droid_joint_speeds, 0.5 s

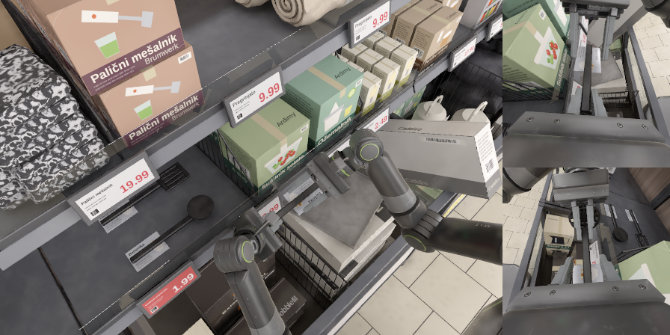R joints 38 6 102 54 -100 117, 580 -46 1229, 25 75 -61, 93 0 38, 50. L joints 37 4 98 52 -98 113, 589 36 1208, 24 -76 -61, -93 0 -38, 17. Torso joints 915. Camera 271 322 2039, 47 -34 -81, -65 -76 -6

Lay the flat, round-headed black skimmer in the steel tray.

[-0.05, -0.06, -0.15, -0.08, 0.11, -0.17, 0.54, 0.00, 0.00, 0.00, 0.00, 0.00, 0.00, 1.00, 0.000]
